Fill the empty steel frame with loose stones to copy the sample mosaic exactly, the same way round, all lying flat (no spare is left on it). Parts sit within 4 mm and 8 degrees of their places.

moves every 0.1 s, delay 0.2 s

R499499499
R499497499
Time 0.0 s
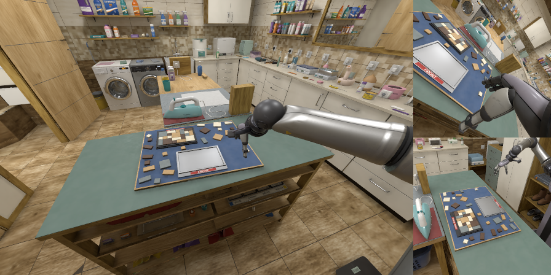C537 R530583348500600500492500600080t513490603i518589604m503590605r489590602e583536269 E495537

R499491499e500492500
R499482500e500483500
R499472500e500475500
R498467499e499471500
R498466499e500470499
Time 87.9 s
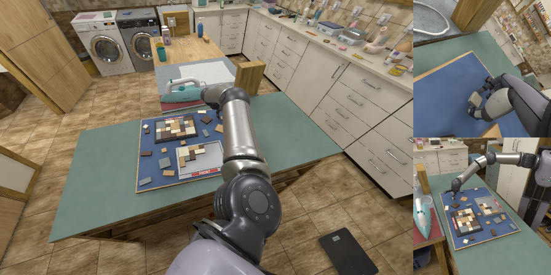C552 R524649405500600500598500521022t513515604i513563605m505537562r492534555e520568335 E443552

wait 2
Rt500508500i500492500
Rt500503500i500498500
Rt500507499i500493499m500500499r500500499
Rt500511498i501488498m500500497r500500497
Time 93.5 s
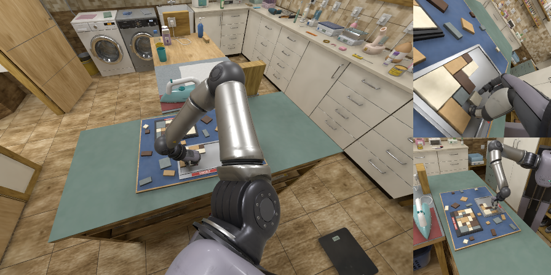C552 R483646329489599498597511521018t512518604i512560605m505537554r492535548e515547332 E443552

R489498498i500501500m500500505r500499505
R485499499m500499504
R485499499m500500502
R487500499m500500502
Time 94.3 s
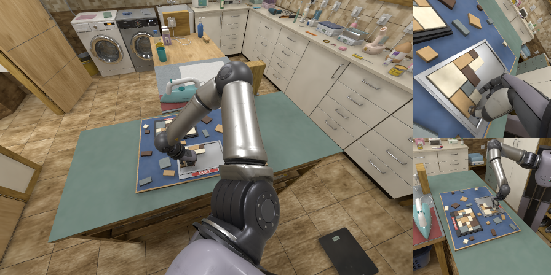C552 R477646328480598496596521520020t512517604i512563605m506537562r492534555e515548332 E443552

R505492500
R506484500i501498500e517497498
R504481500i500499500e518497498
R503485499
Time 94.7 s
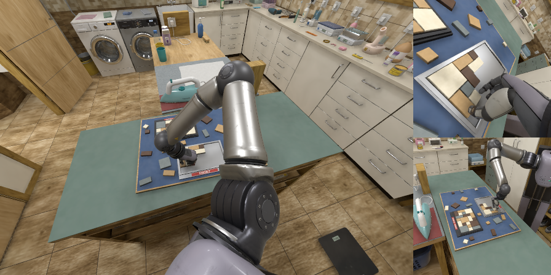C552 R478644328480598496596521520019t512517604i513562605m506537562r492534555e518547332 E443552

hold
hold
hold
hold
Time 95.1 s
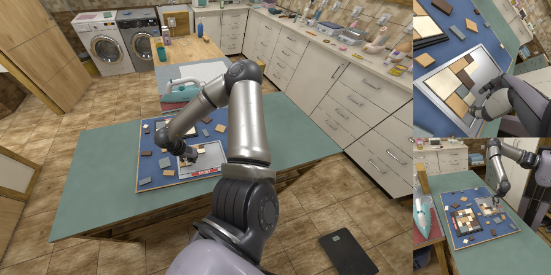C552 R479640328480598496596521520019t512517604i512561605m506537562r492534555e521546331 E443552

R487499503500501498500t500491500i500509500
R471500508501502496500t500485500i500515500
R449500514501504494500
R430501518502505493500
R418501521502506492500
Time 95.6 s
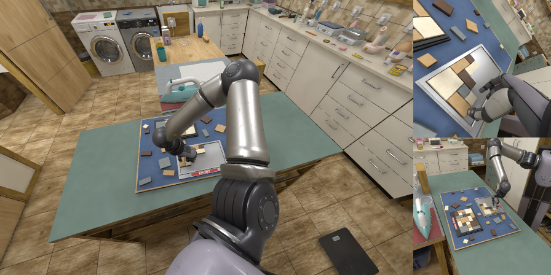C552 R472640331483598497597517519037t512505604i512574605m506537562r492534555e512546331 E443552

R413501521501507492500
R415501519501507492500
R419501518501506492500
R429504516501505493500
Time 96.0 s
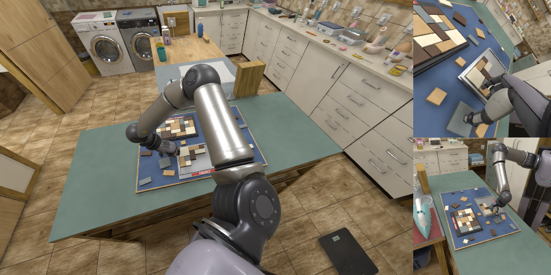C552 R451641338491600499599509513041t512502604i512576605m506537562r492534555e487551326 E443552

R440508513500505495500
R458509508500504497500
R476506504
hold
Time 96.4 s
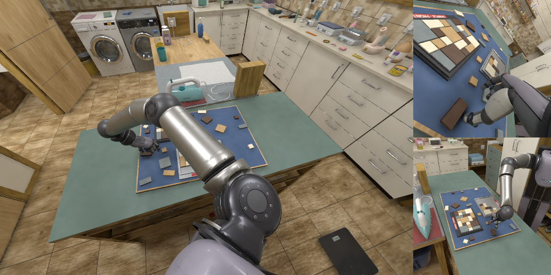C552 R430642343499600499600501507042t512502604i512576605m506537562r492534555e467568315 E443552

R497500501501500500500
hold
hold
hold
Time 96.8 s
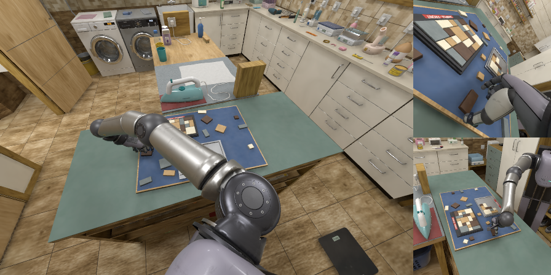C552 R425644344500600499600500505042t512502604i512576605m506537562r492534555e464572312 E443552

hold
R501506499
R502512499
R502516499
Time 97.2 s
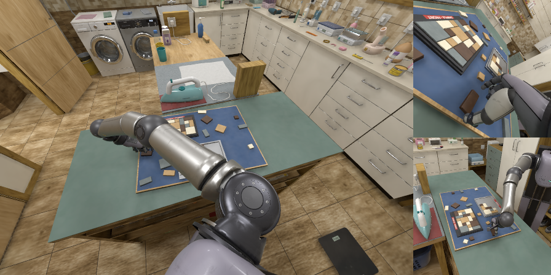C552 R425644344500600500600500505042t512502604i512576605m506537562r492534555e464572312 E443552

R501514499
R500510499
R500506499
hold
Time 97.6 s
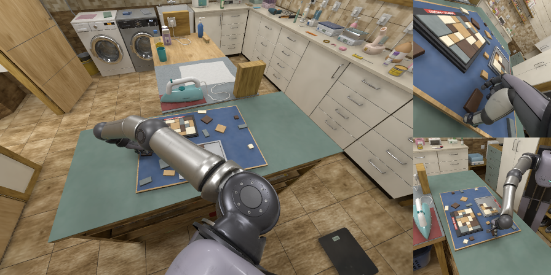C552 R426649344500600500600500505042t512502604i512576605m506537562r492534555e463576311 E443552

hold
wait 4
R501499498
hold
hold
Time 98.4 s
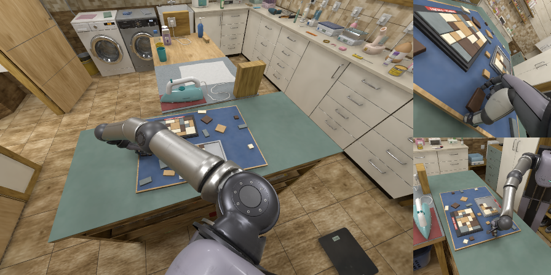C552 R426650344500600500600500505042t512502604i512576605m506537562r492534555e463577311 E443552

hold
hold
Rt500509500i500494500
Rt500511500
Rt500505500i500494500
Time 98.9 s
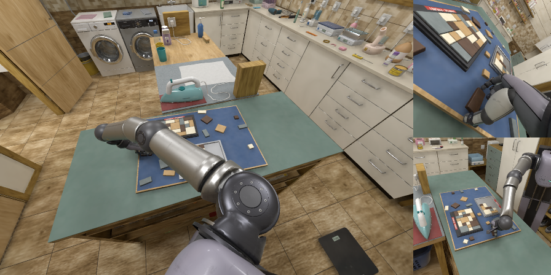C552 R426650344500600500600500505037t512505604i512574605m506537562r492534555e463577311 E443552

Rt501503500i500494500
Rt500499500i500499500
R500499499t501504500i501495500m500500499
Rt501509500i501491500m500500497r500500498
Rt501511499i501488499
R500497499m500500497r500500497
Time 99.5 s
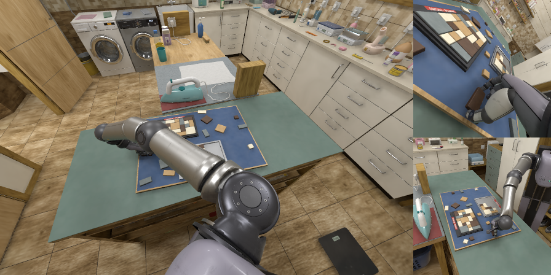C552 R426649344500600500600500505031t512509604i513569605m506537561r492534555e463577311 E443552

R501493499t501512499i501487499m500500497
R506486497r500500498
R516479493501499500500m500500497r500500498
R532476487501497500500i501488499r500500498
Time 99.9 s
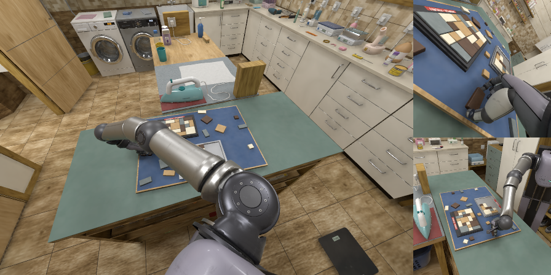C552 R426649344500600500600500505030t513510604i513568605m506537558r492534552e464575312 E443552

R550478480500496500500
R563484475500495500500m500500498r500500498
R570490471499495500500
R572495469499495500500
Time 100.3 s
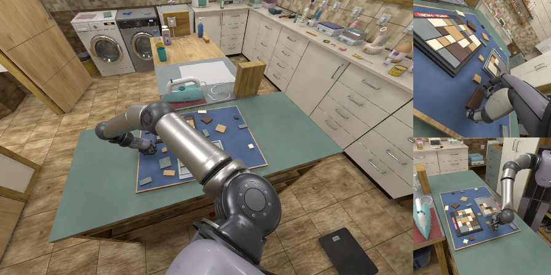C552 R435642341500600501600500508030t513510605i513568605m506537556r492534550e475559321 E443552

R573498469499494500500m500501498r500501499e551470517
R573499469499494499500
R573499470499494499500
R567500472499495499500
